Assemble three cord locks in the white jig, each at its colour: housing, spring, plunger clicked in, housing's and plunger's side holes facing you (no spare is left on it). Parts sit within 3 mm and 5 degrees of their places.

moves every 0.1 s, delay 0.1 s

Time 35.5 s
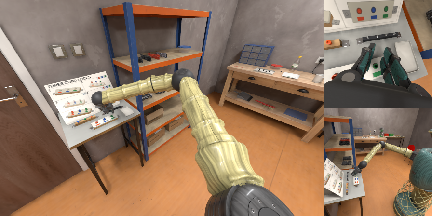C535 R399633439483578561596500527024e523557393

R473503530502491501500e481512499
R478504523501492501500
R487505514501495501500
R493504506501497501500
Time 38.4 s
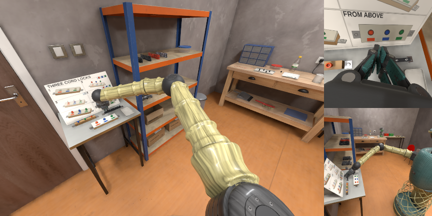C535 R385637453473576559591500541005e513563392

R497485475500498500500
R496487463500498500500
R496492456500498500500e503490499
R496496455500498499500e501493499
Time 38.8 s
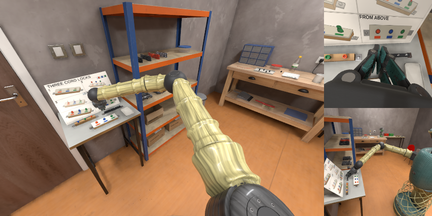C535 R384630443472576559590500543005e515558392

R496500457500498499500e499495499
R496502459500498500500e497497499
R497505466e496499499
R498506475499499500500e497502500
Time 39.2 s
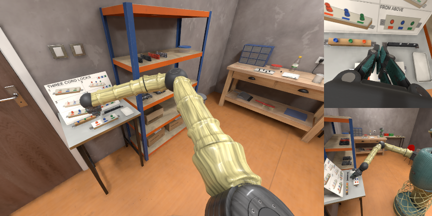C535 R382630424470575558589500546005e515556392

R498506486
R499506494
hold
hold
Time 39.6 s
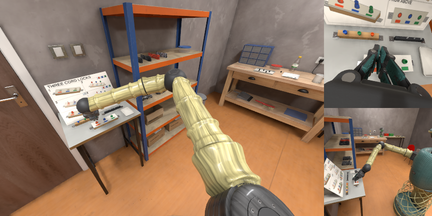C535 R382633417469576557588500547005e514557392

R499499499
R500500500
R500500500
hold
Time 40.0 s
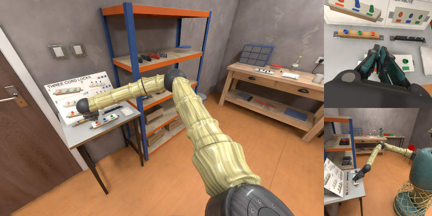C535 R381633417469576557588500547005e514557392

hold
R500503501
R499506502
R499506501
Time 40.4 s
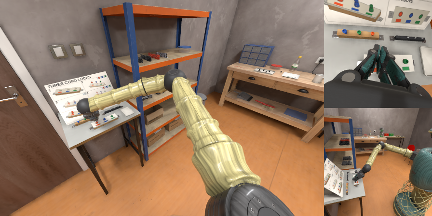C535 R381634417469576557588500547005e514557392

R500503500
hold
hold
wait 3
R499500500500500500510
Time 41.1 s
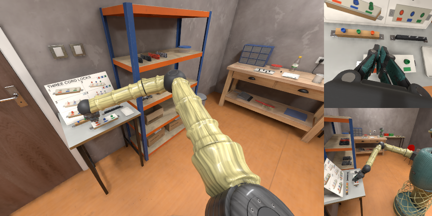C535 R381635417469576557588500547005e514558392

R499500500500500500508
hold
hold
hold
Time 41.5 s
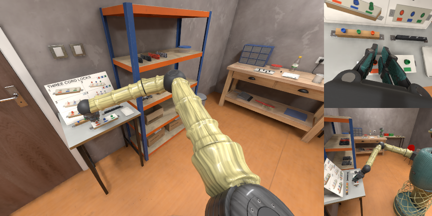C535 R381635417469576557588500547014e514558392

hold
R500497500
R501494501
R503491509
R505489519
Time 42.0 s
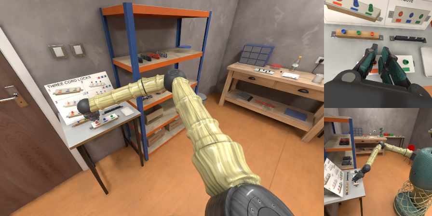C535 R382633418469576557588500547014e514557392

R508491533e511501502
R510494543e512505503
R511498547e511506503
R511500548e508505502
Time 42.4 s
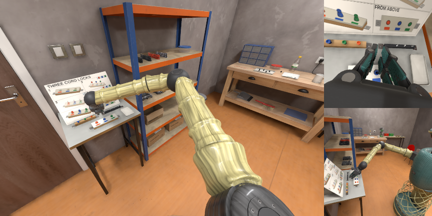C535 R385630434470576557588500547014e518557392

R511503547e507508502
R511505544e505509502
R509508535e502510502
R507510525
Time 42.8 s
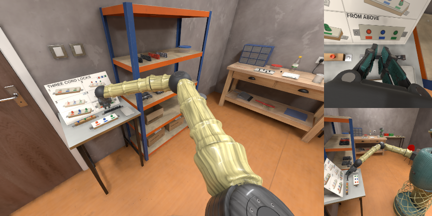C535 R390631454470576557588500547014e521560393

R503509513
R501506505
hold
hold
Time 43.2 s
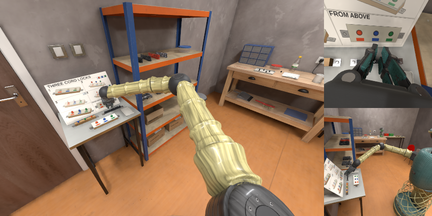C535 R391635459469576557588500547014e521563394

hold
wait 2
R499503500
R498506500
R498507500
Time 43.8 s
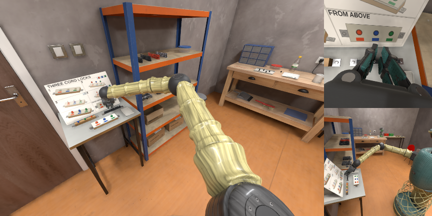C535 R391636459469576557588500547014e520564394

R499505500
R499503499
R499502499
hold
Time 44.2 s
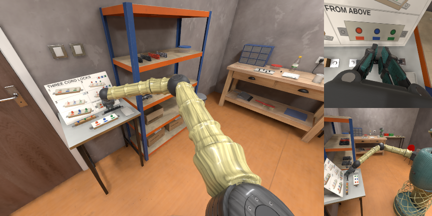C535 R391638459469576557588500547014e519565394

hold
R500499500500500500486
hold
hold
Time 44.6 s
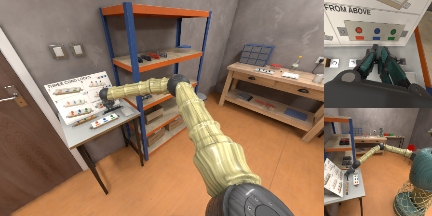C535 R391638459469576557588500547005e519565394

hold
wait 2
R500495499
R500490498
R500485491
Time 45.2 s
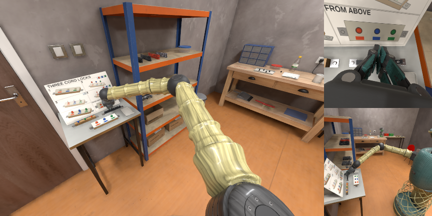C535 R391638459469576557588500547005e520564394

R500483482e506492500
R501484469e509490500
R502488457e509489500
R501494451e508489499
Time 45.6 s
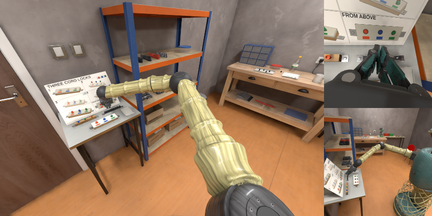C535 R391631451469576557588500547005e522560394

R501499451e504492499
R501503459500500499500e502495499
R501505469e500499500
R500507480
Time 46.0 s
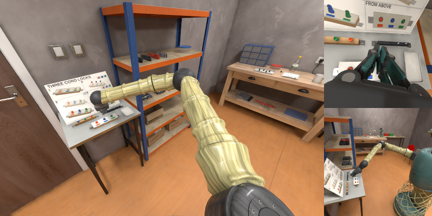C535 R392630431469575558588500547005e525556393

R499506490
R499504497
R500501499
hold
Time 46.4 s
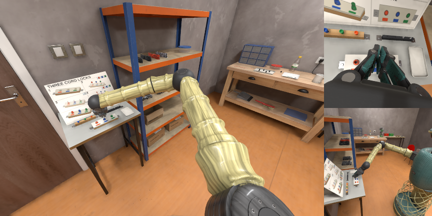C535 R392633426470576558588500547005e524557393

hold
hold
R499503500
R499506500
R499506500
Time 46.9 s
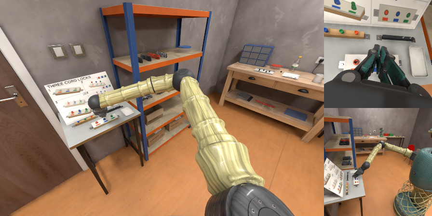C535 R392633426470576558588500547005e524557393

R499503500
R500501500
hold
hold
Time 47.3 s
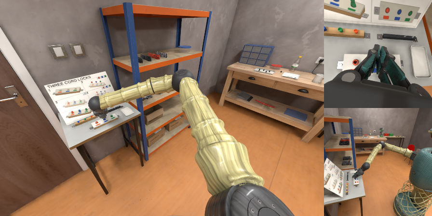C535 R391635426469576558588500547005e524558394

hold
hold
R500499500500500500510
R500500500500500500508
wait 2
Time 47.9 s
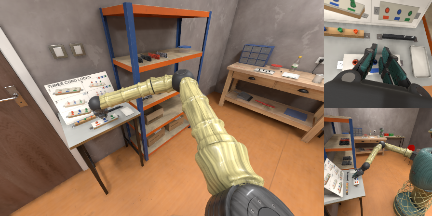C535 R391635426469576558588500547014e524558394

R499499499
hold
hold
hold
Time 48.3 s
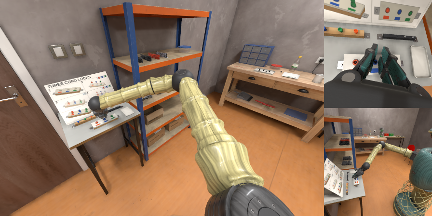C535 R391635426469576558588500547014e524558393

R500497500
R501495501
R502491508
R503490518
R505491531e507502501
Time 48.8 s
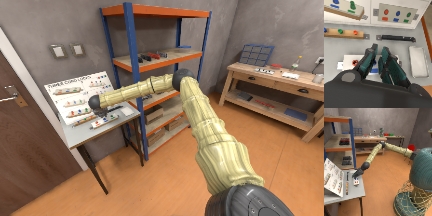C535 R392633428469576558588500547014e524557393

R506494540
R507498544
R508500545
R508503544e501510502
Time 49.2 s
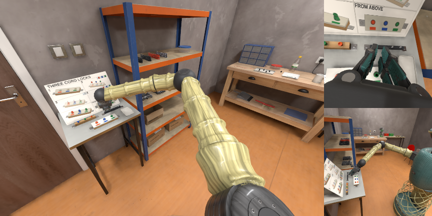C535 R394630444470576557588500547014e526558394

R507506541
R506509532
R504509521
R502507511
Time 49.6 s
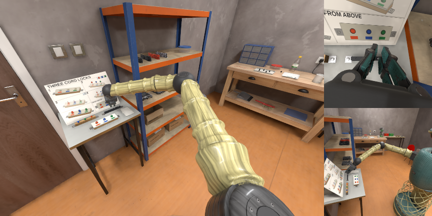C535 R397633462470576557588500547014e526562394

R500504504
R500502501
hold
hold
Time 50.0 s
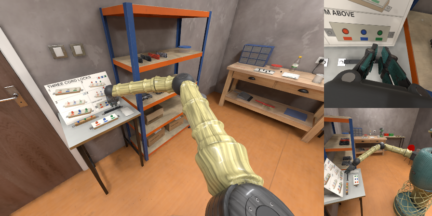C535 R398635465470576558588500547014e525563394

hold
hold
R499503500
R498506501
R498507501
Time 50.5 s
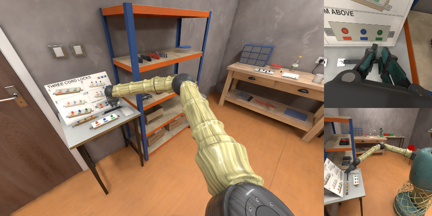C535 R398636465470576558588500547014e525563394

R499505500
R500503499
R500502499
hold
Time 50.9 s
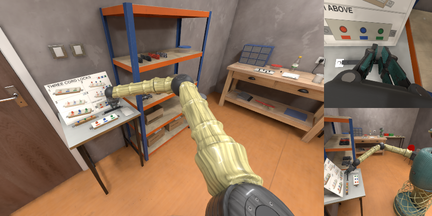C535 R397638465470576558588500547014e524564394

R500500499500500500486
hold
hold
R499500500
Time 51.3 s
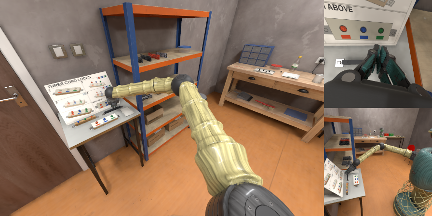C535 R397638465470576558588500547005e524564394

hold
hold
hold
R500495499e504502500
R500490498
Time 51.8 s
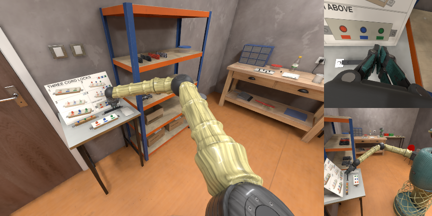C535 R397639465470576558588500547005e524565394

R501486493
R502483485
R504484472
R506488460e515490500
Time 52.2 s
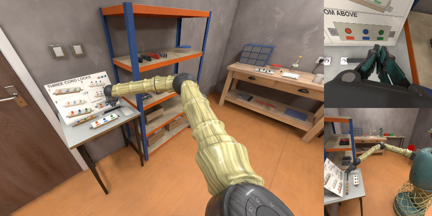C535 R398633462469576558588500547005e527562394

R506494454
R506498456
R504502463
R503505472e505500500
